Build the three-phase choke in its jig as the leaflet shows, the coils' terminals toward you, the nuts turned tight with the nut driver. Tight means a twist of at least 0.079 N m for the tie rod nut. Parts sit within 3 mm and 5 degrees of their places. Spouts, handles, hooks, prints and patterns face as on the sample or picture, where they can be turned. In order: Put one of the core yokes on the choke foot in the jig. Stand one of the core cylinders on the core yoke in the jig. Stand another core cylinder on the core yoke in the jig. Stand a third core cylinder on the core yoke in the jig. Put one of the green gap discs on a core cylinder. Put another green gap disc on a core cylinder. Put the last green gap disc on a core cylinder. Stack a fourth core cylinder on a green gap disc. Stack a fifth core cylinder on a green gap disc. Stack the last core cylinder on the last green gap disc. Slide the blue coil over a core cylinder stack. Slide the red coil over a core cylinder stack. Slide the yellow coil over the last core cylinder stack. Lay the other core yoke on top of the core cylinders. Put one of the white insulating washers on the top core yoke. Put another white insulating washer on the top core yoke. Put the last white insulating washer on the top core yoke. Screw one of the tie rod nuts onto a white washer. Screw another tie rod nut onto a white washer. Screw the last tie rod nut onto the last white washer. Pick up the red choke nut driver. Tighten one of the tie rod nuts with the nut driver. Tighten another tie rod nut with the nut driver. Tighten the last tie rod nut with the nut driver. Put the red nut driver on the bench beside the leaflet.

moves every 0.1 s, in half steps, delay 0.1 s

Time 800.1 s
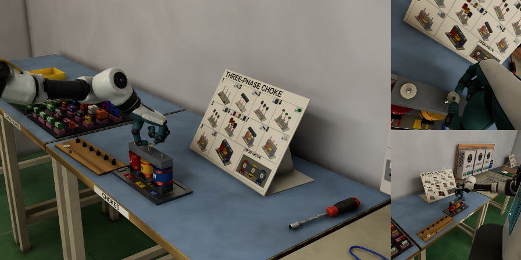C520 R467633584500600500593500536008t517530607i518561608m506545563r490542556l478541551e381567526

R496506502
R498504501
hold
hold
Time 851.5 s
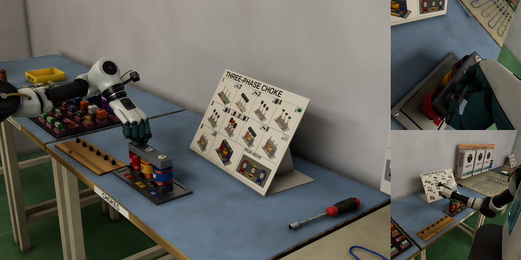C520 R456636597500600499582500443004t518533606i518560608m507543573r490541565l478540558e371593565

R501496502502390499500
R502496504503390501500
R502496504501396502500
R502496504503408501500m500500501r500500501l500500501
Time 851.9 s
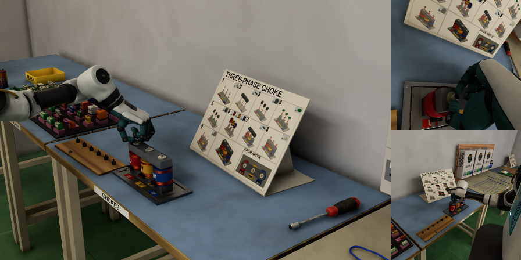C520 R456636597500600499598500519004t518533606i518560608m507543573r490541565l478540558e372586539

R502496504503418501500
R502494504503426501500
R503494503502432499500
R503496501500436500500
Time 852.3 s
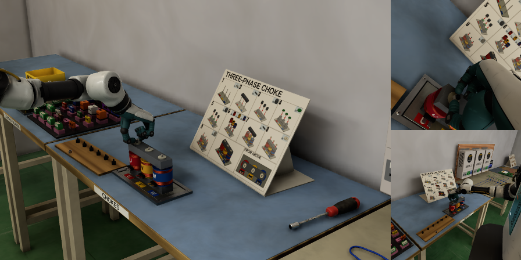C520 R456636598500600499571501570003t518533606i518560608m507543574r490541566l478540559e379573529

R500496500500436500500
R499494503501436502500
R497496503501436502500
R496496506502436499500
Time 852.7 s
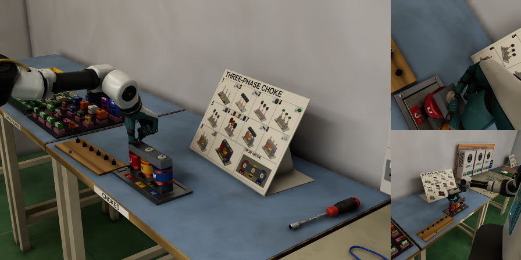C520 R457636598499600499528501596003t518533606i518560608m507543574r490541566l478540559e385570535

R495496504502452499500
hold
hold
hold
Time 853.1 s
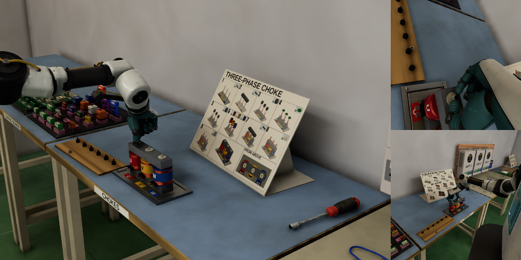C520 R457636598500600500507500600004t518533606i518560608m507543574r490541566l478540559e387571541

hold
Rt499503500i500496500
Rt500505500i501495500
Rt500504500i501495500
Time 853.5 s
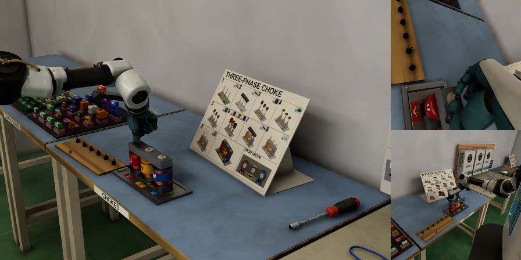C520 R457636598500600500507500600001t517534607i518559608m507543574r490541566l478540559e387571541

Rt500498500i500499500
Rt500501498i500498498
Rt501504497i501496497m500500497r500500497l501500498
Ri501495497
R497496499500522500500m500500497r500500497l501500497
R499496498500548500500t501505498i501495498m500500497r500500497
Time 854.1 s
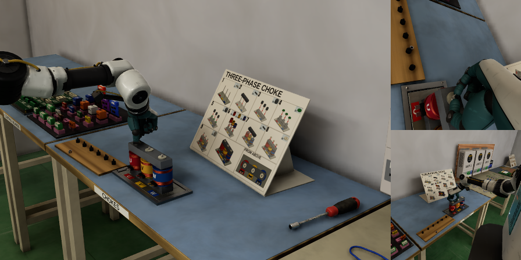C520 R457636598500600500509500600000t518535606i519556607m507544571r490541563l479540558e386570539

R497496497499562498500i501495498m500500497l500500498
R497496497499564498500t500506497i501494497m500500497r500500497l500500498
R497496497500564500500m500500497l500500498
R496496500500564500500m500500497r500500497l500501498
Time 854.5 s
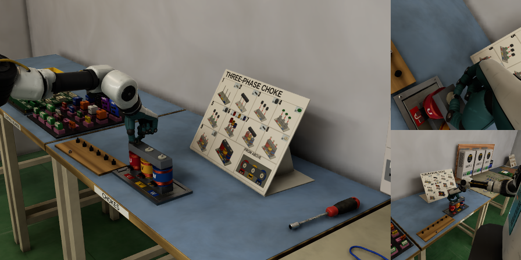C520 R457636598500600500545500589000t518536606i519557608m507544568r490540561l479540555e383569531

R496496500500566500500
R496496500500572500500t500505498m500500497r500501498l500501498
R496496500500576500500
R496496500500584500500
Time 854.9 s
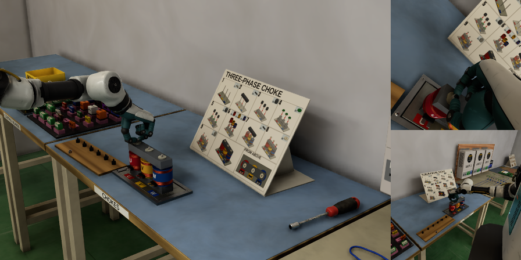C520 R457636597500600500581500559000t518536606i519557608m507544565r490541558l479541553e378574529

R495496498500594500500m500501499r499501499l500501499
R495496498499604498500
R496496500499610498500
R496498500498610501500r500501499
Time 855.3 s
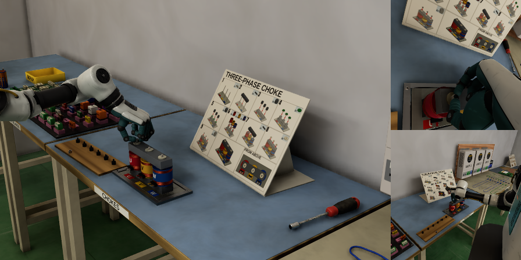C520 R456636597500600501600500497000t518536606i519556608m507544563r490542557l478542551e372588541

R494496501498610501500
R494496501498610501500
R495496502498610501500
R495496502500602500500
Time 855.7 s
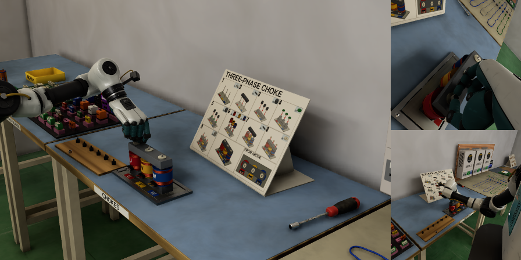C520 R456636597500600500568500427000t518535606i519556608m507545563r490543556l478542551e372592568

R495496502500586500500
R496496502500574500500
R496496502500562500500
R496496502500538500500
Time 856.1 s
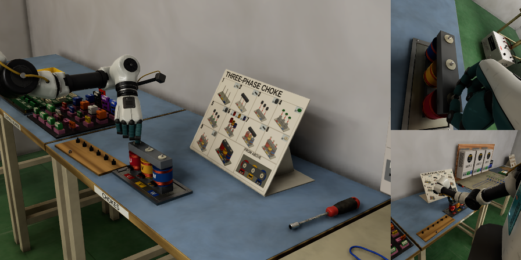C520 R455636597500600500510500401000t517535606i519556608m507545563r490543556l478542551e379582588

hold
hold
hold
Rt501503499i501497499
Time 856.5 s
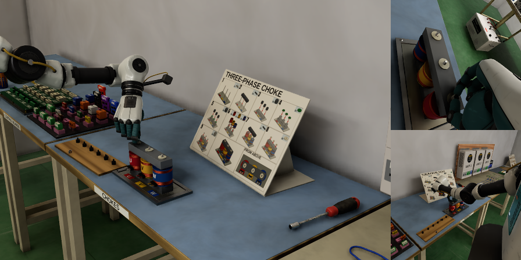C520 R455636598500600500493500400000t517535606i519556608m507545563r490543556l478542551e382576594

Rt500501500i500499500
Rt500498500i500502500
Rt500497500i499503500
R497496497500502500500
Rt500499500
R497494497500486500500t500501500i500502499m500499503r500499502l500499501
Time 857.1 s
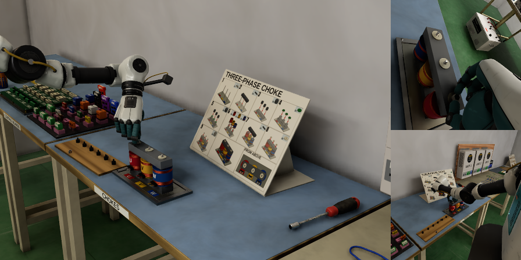C520 R455636598500600500493500400004t517533606i518559608m507545563r490543556l478542551e382576594

R497494497500460500500t500501500m500499506r500497503l501498505
R496496495500442500500i500501500m500500506r500498506l500499503
R496496495500430500500m500500506r500499504l501498503
R498496496500414500500m500500505l501498503
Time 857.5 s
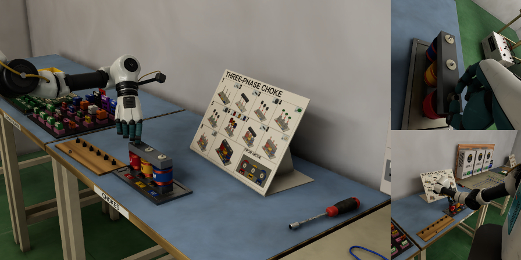C520 R455636597500600500523500403004t517533606i518561608m507544569r490540561l478540555e378584587

R499496498500400500500r500500502
R501498497500392500500r500500502l500500502
R502498499502390499500t501500500r500500502
R502496499503392501500r500500502l500501501
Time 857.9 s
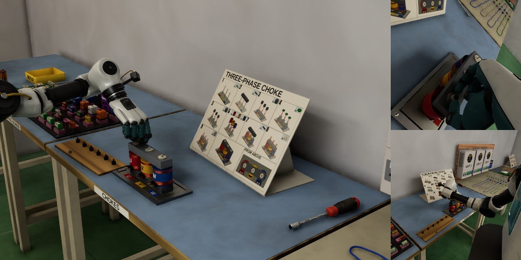C520 R456636597500600499581500442004t517533606i518561608m507544573r490540563l479538558e371593565

R501496502503390501500
R502496504503392501500
R502496504502394499500
R502494504502406499500m500500501r500500501l500500501
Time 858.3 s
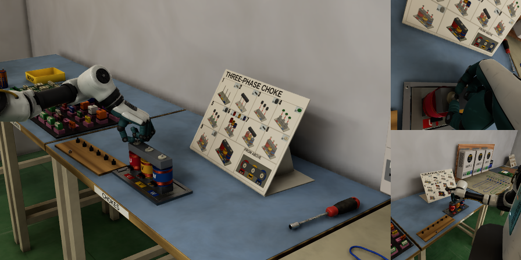C520 R456636597500600499597500526004t518533606i518561608m507544573r490540565l478539559e374583535

R501496502503418501500
R502496504503426501500
R503496501501432502500
R503496501500436500500
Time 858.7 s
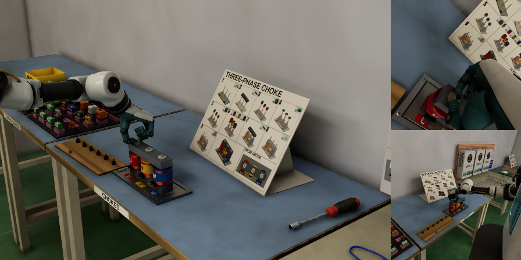C520 R456636598500600500572500569004t518533606i518561608m507544574r490540566l478539559e379573529

R501496502500436500500
R499496503500434500500
R497496503501434502500
R497496503503434501500
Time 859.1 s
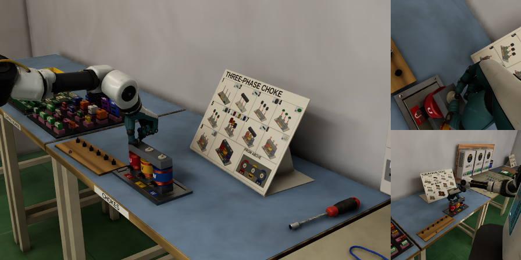C520 R457636598500600499528501596004t518533606i518561608m507544574r490540566l478539559e385570535

R495494504502452499500
hold
R496496500500494500500
R497496499
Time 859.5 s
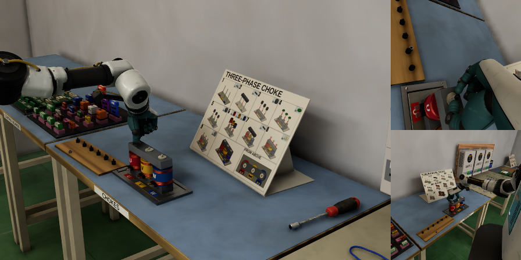C520 R457636598500600500507500600004t518533607i518561608m507544574r490540566l478539559e387571541

hold
Rt500502500i500497500
Rt499505500i500495500
Ri500495500
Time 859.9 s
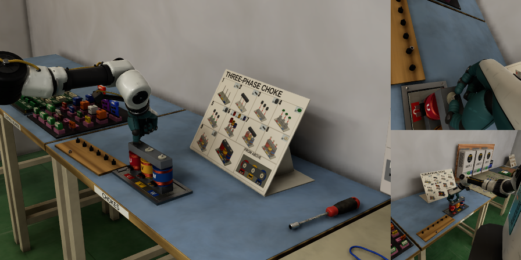C520 R457636598500600500507500600002t518534607i518559608m507544574r490540566l478539559e387571541

Rt500499500i501495500
Rt501499499i501498499
Rt501503497i501497497m500500499r500501498l501500499
Rt501505497i501496497m500500497r500500497l501500497
R497496499497520499500t500502499i500498499r500500497
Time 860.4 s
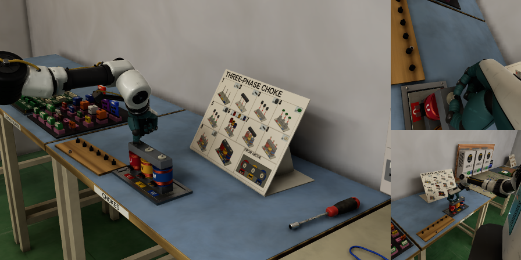C520 R457636598500600500507500600000t518535606i519556608m507544573r490540565l479539559e387571541

R498496496497546499500t500503499i500497499m500500497r500500497l500500497
R497496497500560500500m500500497r500500497
R497496497502564499500m500500497r500501498l500501498
R497496497500566500500t501504499i501496498m500500497r500501498l500501498
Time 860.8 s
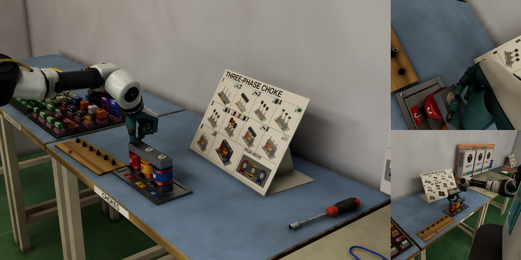C520 R457636598499600500538501592000t518535606i519556608m507544569r490540561l479539555e384570534

R496496500500564500500t501504498i501495497m500500497r500501498
R496496500501566497500t500504498i501494496m500500497r500501497l500501498
R496496500501570497500t500505497i501493496m500500497l500501498
R496496500500576500500m500501498
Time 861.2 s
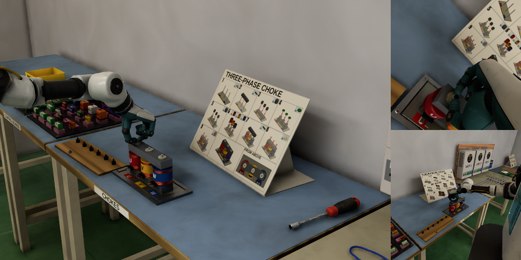C520 R457636597500600500576500565000t518536606i519556608m507544565r490541558l478541553e380572529

R496498500500582500500m500501498r499501498l500501499
R495498498500592500500t501505498
R495496498500602500500
R495496498498610501500
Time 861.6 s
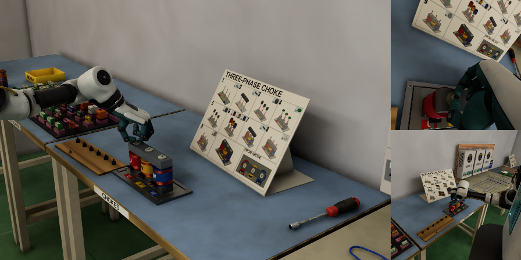C520 R456636597500600501600500500000t518536606i519556608m507545563r490542556l478542551e372587541

R494496501498612501500
R495498502498610501500
R495498502498610501500
R495496502498610501500
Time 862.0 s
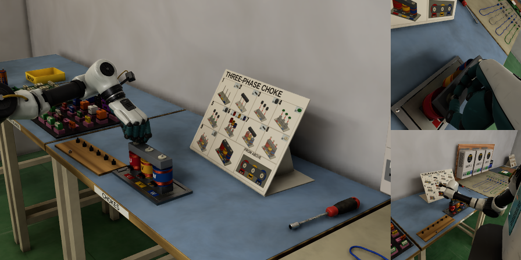C520 R456636597500600501576500436000t518535606i519555608m507545563r490542556l478542551e371593561

R495496502498604501500
R495496502499588503500
R495496502501574502500
R496496502501564502500
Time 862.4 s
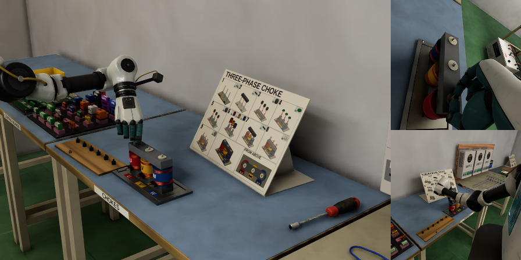C520 R455636597500600500518500402000t518535606i519555608m507545563r490542556l478542551e377585584

R496496502501542502500
R496496502501518502500
R496496500
hold
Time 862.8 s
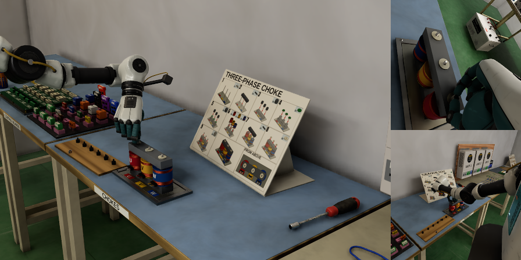C520 R455636598500600500493500400000t518535606i519556608m507545563r490542556l478542551e382576594

hold
R496496500500500500500t501505498i501495497
Rt500502499i500498499
Rt500499500i500501500
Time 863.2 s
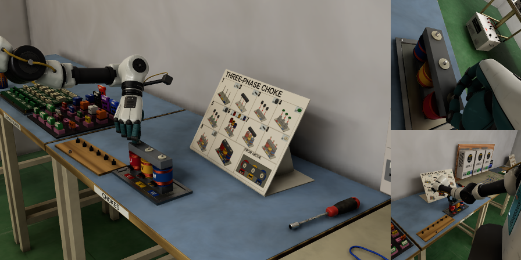C520 R455636598500600500493500400000t518535606i519556608m507545563r490542556l478542551e382576594

Rt500497500i500503500
Rt500497500
hold
R497494499500498500500t500501500i499503500m500499503r500499502l500499502
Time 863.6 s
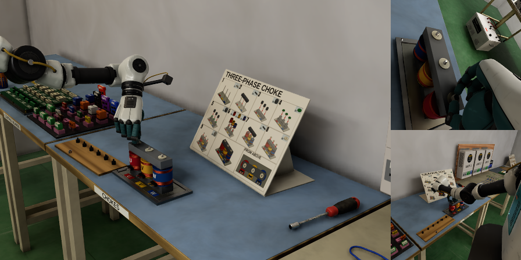C520 R455636598500600500493500400004t518532606i519558608m507545563r490542556l478542551e382576594

R497494499500476500500m500499507r500499504l500499503
R497496497500452500500m500498507r501497505l501498505
R496498495500438500500m499500506r500499506l501499503
R498496496502424499500m499500505
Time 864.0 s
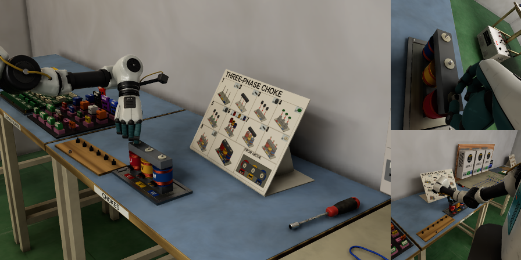C520 R455636598500600500515500401004t518533606i518561608m507543570r490540561l478540556e379581589

R500496496502406499500m500500502r500501503l500500502
R498496496500396500500m500500502r500500502
R501496497500392500500m500501501
R502496499500390500500r500500501l500500501
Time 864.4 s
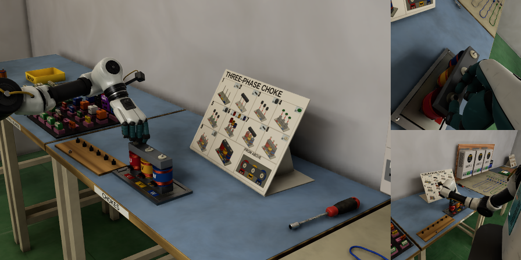C520 R456636597500600500580500440004t518533606i518562608m506543573r490540565l478540558e371593563

R503496501502390499500
R502496504503392501500
R502496504503392501500l501499501
R502496504503400501500
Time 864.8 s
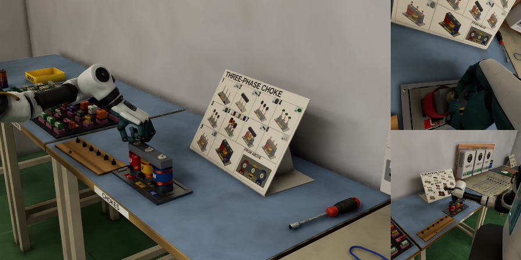C520 R456636597500600499600501506004t518533606i518562608m506544574r490540566l478540559e372588543

R502496504502412499500
R502494504502422499500i500498499
R501494502503428501500
R501496502501432502500
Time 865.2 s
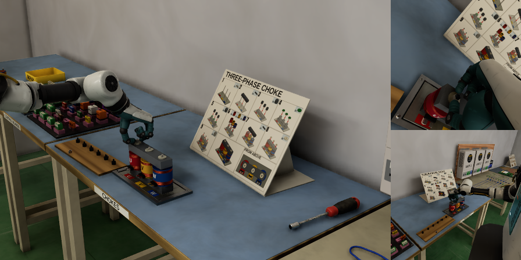C520 R456636598500600499577500564004t518533606i518562608m506544574r490540566l479539559e378575530

R503496501501438502500
R501496502501436502500
R501496502500436500500m500500501
R497496503502434499500
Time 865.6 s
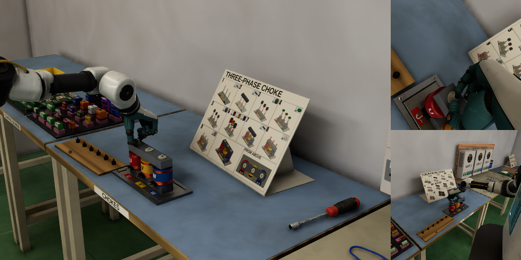C520 R457636597499600499540501591004t518533606i518560608m506544574r490540566l479539559e383569531

R495494504502438499500
R495494504502460499500
hold
hold
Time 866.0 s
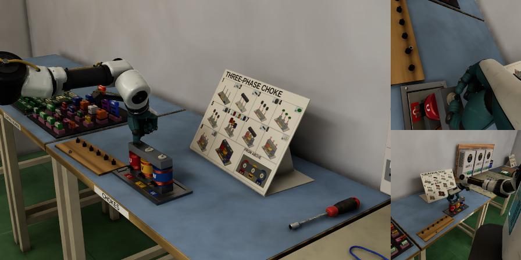C520 R457636598500600500507499600004t518533606i518560608m506543574r490540566l479539559e387571541

hold
hold
Rt500505500i501495500
hold
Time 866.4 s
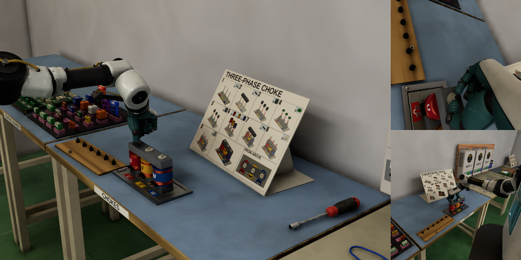C520 R457636598500600500507500600002t518534606i518559608m506543574r490540566l479539559e387571541

Rt500499500i501495500
Rt500499499i500499500
Rt500501498i500498498m500500498r500500499l500500499
Ri500499499m500500497r500500497l500500498
Rt500503499i500498499m500500497l500500497
Rm500500497r500500497
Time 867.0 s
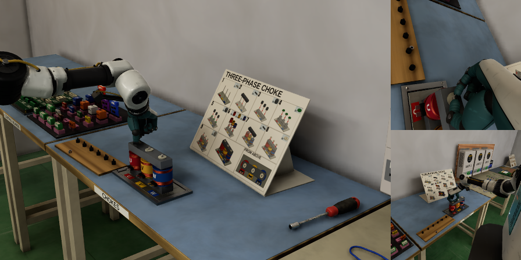C520 R457636598500600500507500600001t517535606i519556608m506544572r490540564l479539558e387571541

Rm500500497r500501498l500501498
Rr500501498
hold
hold
R497496499498506501500
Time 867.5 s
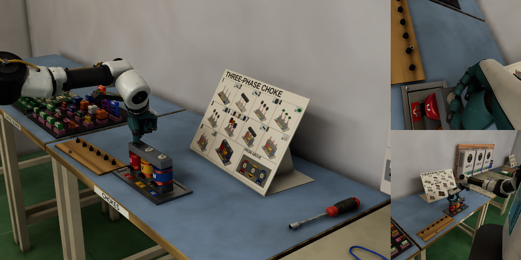C520 R457636598500600500507500600000t517535606i519556608m506544569r490541561l478540555e387571541

R499496498498530501500
R498496496500552500500
R497496497499564498500
R497496497500564500500
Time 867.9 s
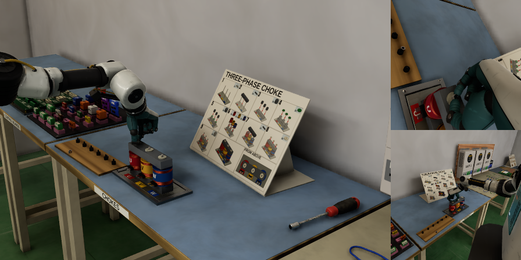C520 R457636598500600500526501596000t517535606i518557608m506544569r490541561l478540555e385570535

R497498499500564500500m500500499
R497498499502564499500i501497498
R496496500502566499500
R496496500500572500500t501501500
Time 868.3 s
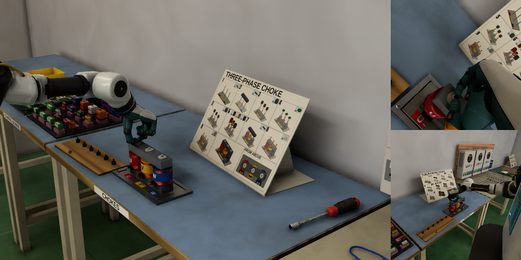C520 R457636597500600500571500571000t517535606i519557608m506544568r490541561l478540555e379573529

R496498500499578498500
R496498500499588498500
R495496498500598500500
R496496500500606500500
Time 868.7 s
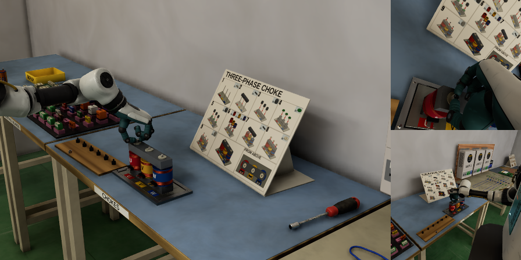C520 R457636597500600500596500529000t518535606i519557608m506544568r490541561l478540555e374581534

R496498500498610501500
R494498501498612501500
R495498502498608501500
R495498502498608501500
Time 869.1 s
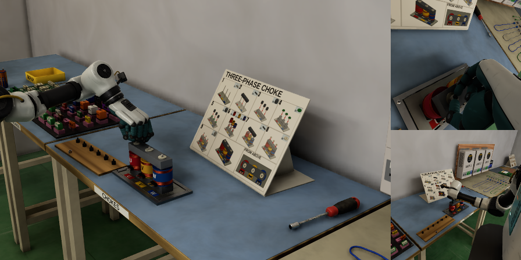C520 R456636597500600501588501453000t518535606i519556607m506544568r490541561l478540555e371593557

R495498504498610501500
R495496504498598501500
R495496504498580501500
R495496502499570503500
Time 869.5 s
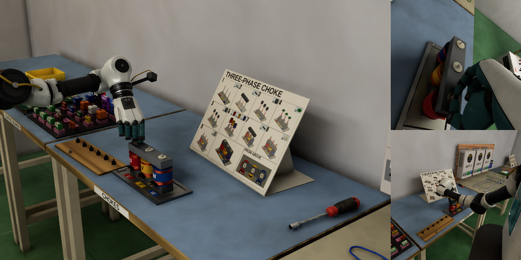C520 R456636597501600500526500403001t517534607i519556607m506544568r490541561l478540555e377585585

R495496502501558502500
R496496502501532502500
R496496500
R496496500500502500500
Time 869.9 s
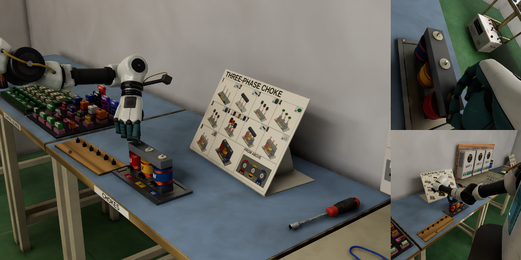C520 R455636598500600500494500400001t517534606i519556607m506544568r490541561l478540555e382576594

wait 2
Ri500499500
Rt500501500
Rt500498500i500501500
Rt500497500i500502500
Rt500498500
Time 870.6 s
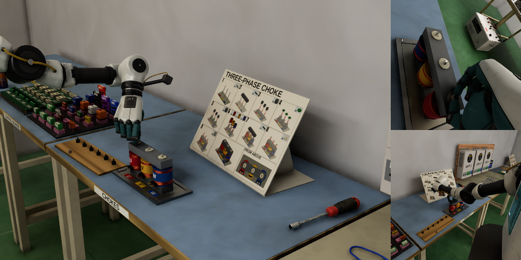C520 R455636598500600500493500400002t517534606i519557607m506544568r490541561l478540555e382576594

Rt501500500
R497496497500492500500t500501500i500502500m500500501r500500501l500500501
R497496497500470500500i499502500m500500504r500500502l500500502
R496496495500448500500m500500504
